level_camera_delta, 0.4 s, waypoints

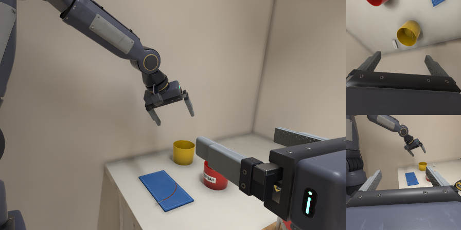R 94 97 232, -43 10 90, 90 2 43, 110. L 17 211 693, 41 83 38, -91 38 17, 110. Camera 384, 2 28 96, 100 -6 0

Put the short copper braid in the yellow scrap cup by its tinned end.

done
